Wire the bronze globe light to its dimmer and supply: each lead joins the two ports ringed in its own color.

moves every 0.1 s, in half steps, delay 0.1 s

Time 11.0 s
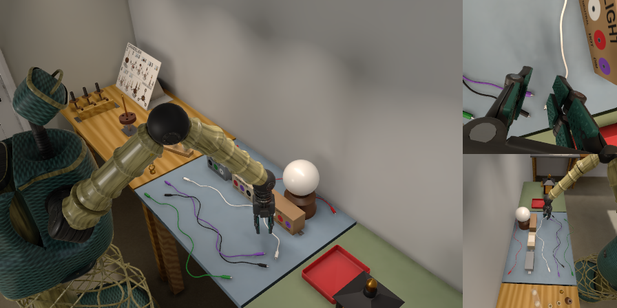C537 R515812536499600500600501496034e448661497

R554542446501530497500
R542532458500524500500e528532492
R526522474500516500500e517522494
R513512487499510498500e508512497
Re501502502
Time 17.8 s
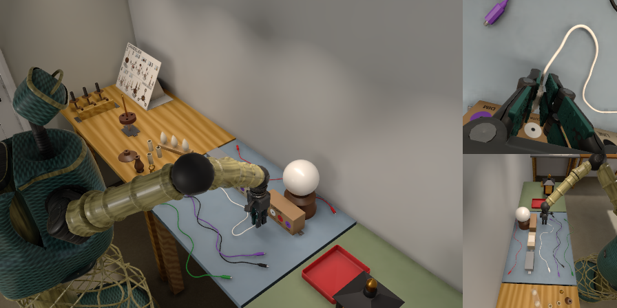C537 R510819554500600500438500579011e464686472

hold
R504500507
R509504518
R517510530
R524512537
R521510532
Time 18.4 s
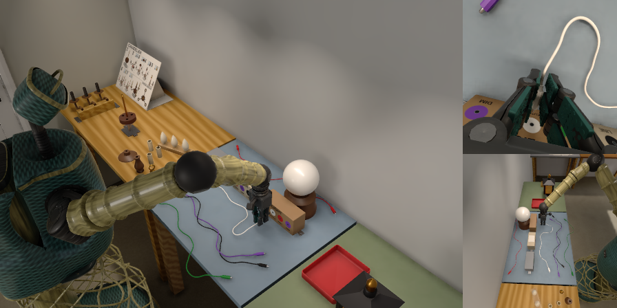C537 R512820558500600500439500579011e465687475

R518504524
R515500516
R515498512
R513500509
R510500508e506510501
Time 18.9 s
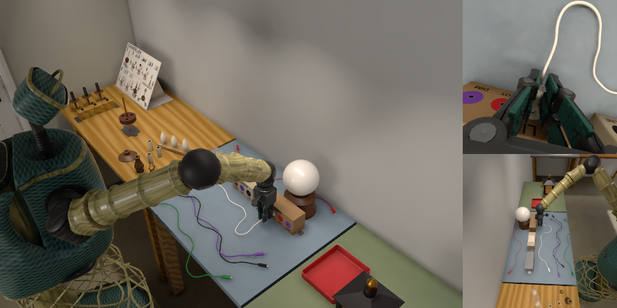C537 R517821564500600500439500579011e468690482

R507498507
hold
hold
hold
R508500505
R510498508
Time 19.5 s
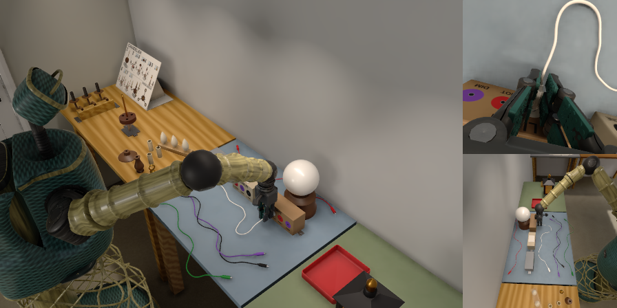C537 R518821564499600500439500579011e469691482

R513498509
R514498510
hold
R510500508
hold
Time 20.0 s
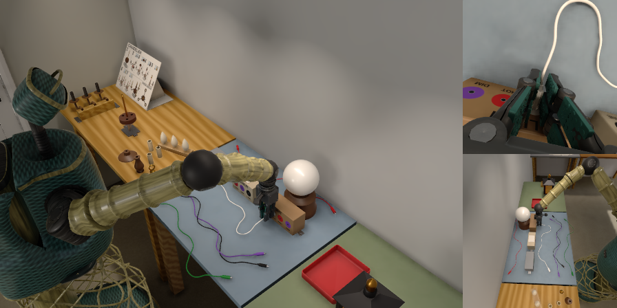C537 R518821565499600499439500579011e469692483

hold
R511498510
R514498510
R514498510
hold
R505498504
R496500498
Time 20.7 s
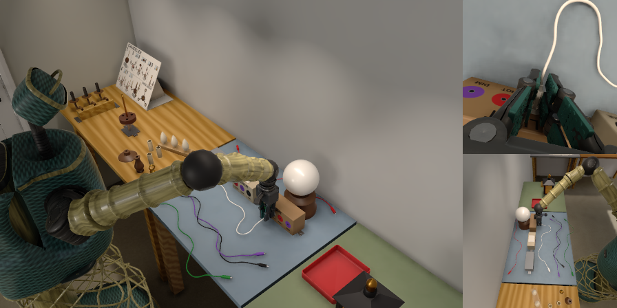C537 R519821565499600499438500579011e469692483

R495498496
hold
hold
R496498498500500500523
hold
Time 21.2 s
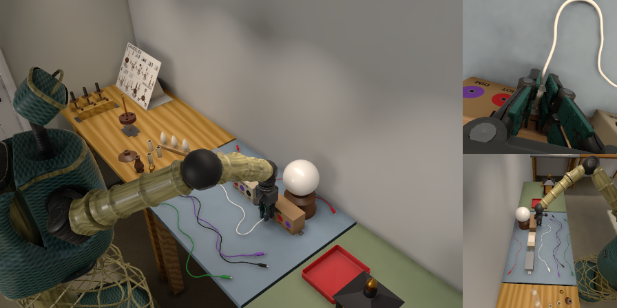C537 R519821565500600500439500579012e469691482

hold
R498498501
R499500503
hold
R497494499
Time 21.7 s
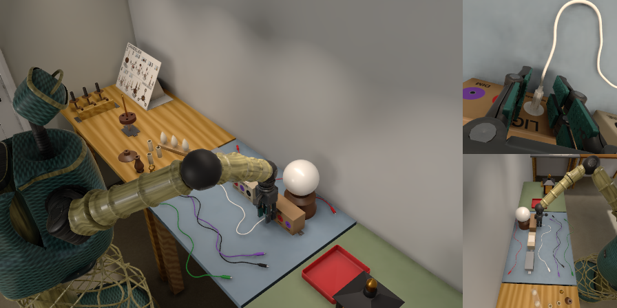C537 R518821564500600500439500579034e468691482

R494484499
R486470490500504500500
R473454480500512500500e475466469
R465452461500522500500e466460455
R466464436500530500500e463460446
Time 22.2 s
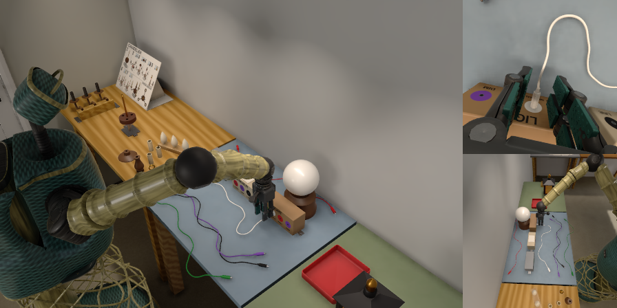C537 R513813559501600500446500584034e463684476

R470482417500534500500e462468437
R476496404500534500500
R479508401499534503500
R483518407499534503500e473490446
R485530417498534501500e479496456
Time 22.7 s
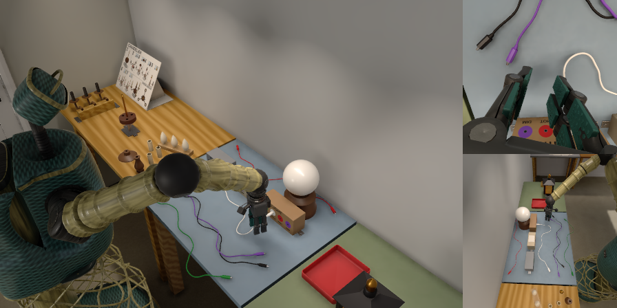C537 R507812535500600501475499597034e454678459

R485538429498530501500e489502472
R488536448498522501500e495502484
R494526468499514498500e498502494
R496514483499508498500
R498504494498504501500
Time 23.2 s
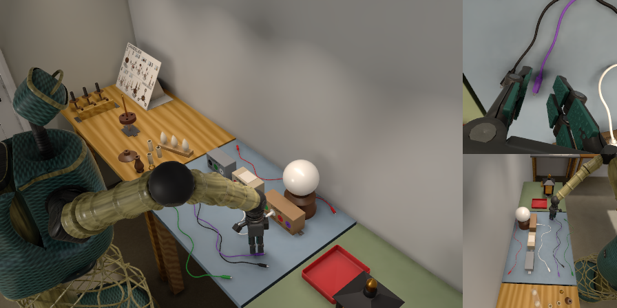C537 R505820523501600500493500600034e452678454

hold
hold
R498500501
hold
hold
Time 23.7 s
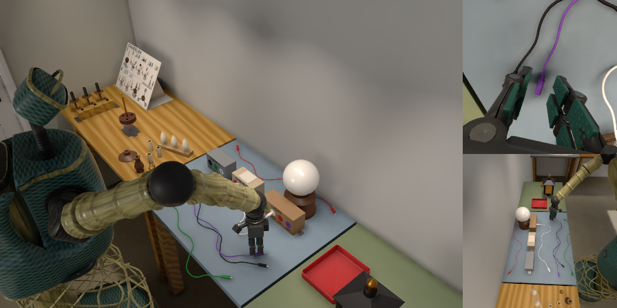C537 R505820522500600500494500600034e452678454

R498498501
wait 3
R499508503500500500489
R499520506
R497534507500498500500
R498540504
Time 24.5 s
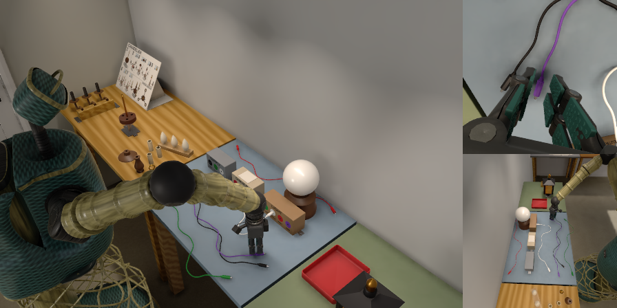C537 R504823523500600500493500600023e454680457

R499536503e518518510
R498526501
R498518501
R500512500
R500506500
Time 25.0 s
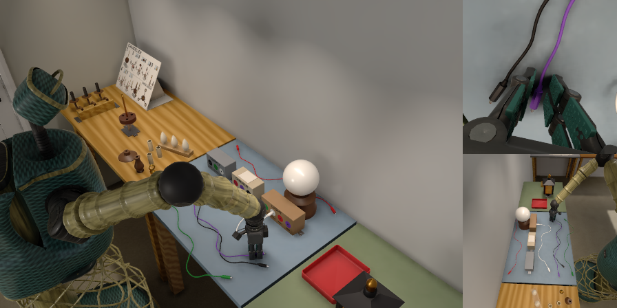C537 R504831523500600500493500600023e458683459

hold
R500506500499500498490
R500506500499500498490
R500506500500500500480
hold
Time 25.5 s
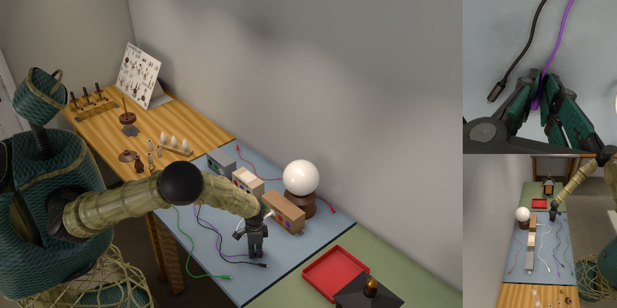C537 R504831524500600500493500600012e458683459

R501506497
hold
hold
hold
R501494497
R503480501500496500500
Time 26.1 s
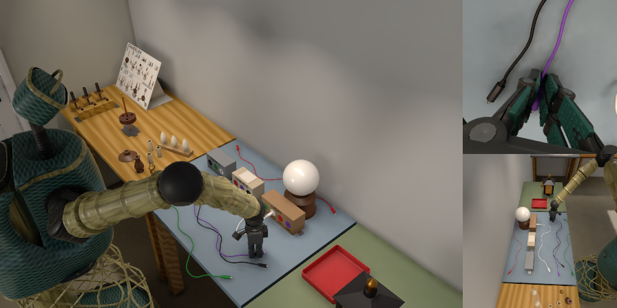C537 R504831524500600500493500600011e457682459

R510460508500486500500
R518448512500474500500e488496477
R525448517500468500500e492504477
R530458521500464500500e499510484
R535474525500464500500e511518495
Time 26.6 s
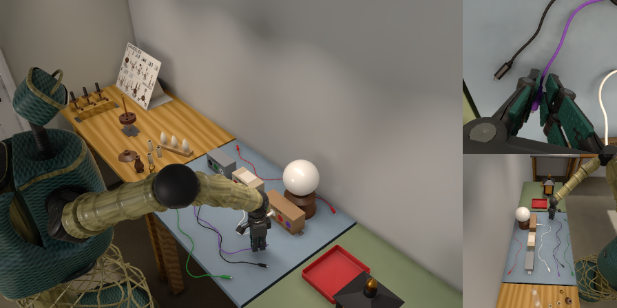C537 R509820526500600500473500596012e455682454

R540486529499464498500e520524506
R544498531499464498500
R545506533500464500500
R536508527500472500500
R524506518502482499500
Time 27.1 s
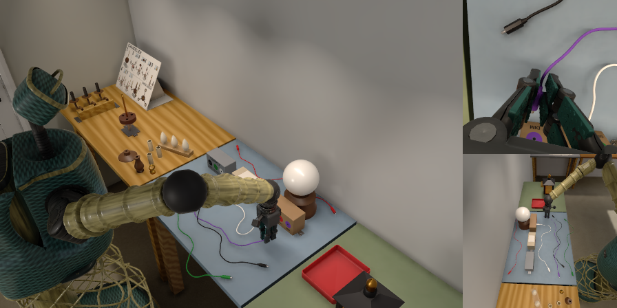C537 R520818534499600500443500582011e461689458

R510502508
R501500502500498500500
R500498500
hold
hold
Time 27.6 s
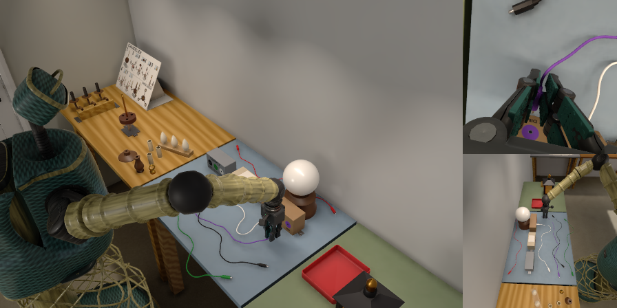C537 R522819536500600500439500579011e462690459

hold
R506502510
R514506522
R522512534e519516530
R529512541e521518536
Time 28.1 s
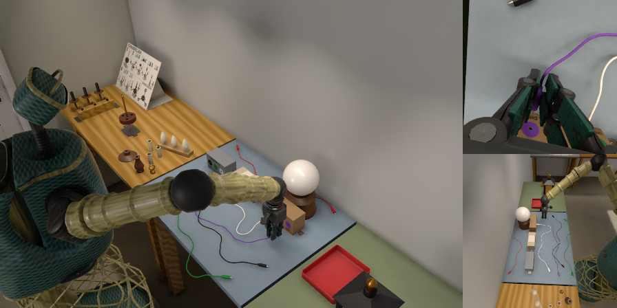C537 R525820540499600500439500579011e465692463

R526508533e518516531
R522502524501500497500e511510521
R517500515
R516498514
R515500512
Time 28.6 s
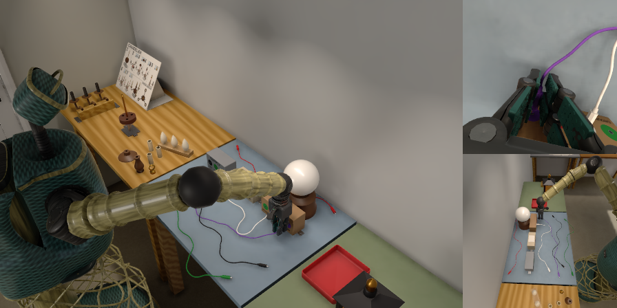C537 R531821545500600500439500579011e468695469

R516498514
R517500515
R518500517
R516500514
R516500514
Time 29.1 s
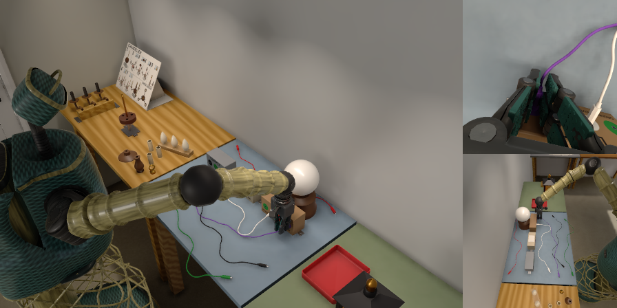C537 R532821546499600499439500579011e469696471

R514500515
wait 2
R515502516506498494500
R515502516506498491500
R514502515508500490500
R516504514510500489500
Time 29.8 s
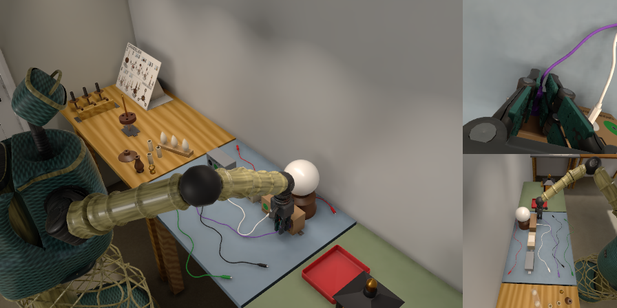C537 R532822546501600501439500579011e469695471

hold
hold
R515502516505500492500
hold
hold
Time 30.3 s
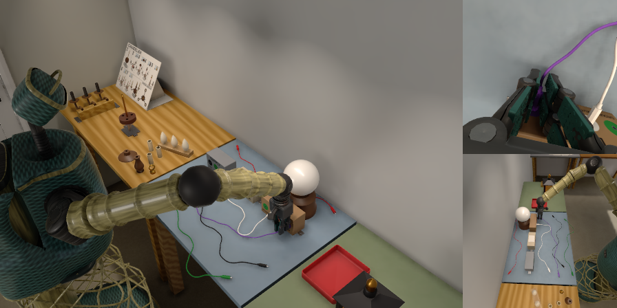C537 R532822546504600502439501579011e468694470

R517500515502498499500
R517498515501498502500
R517496515499498503500
R515496516498500501500
hold
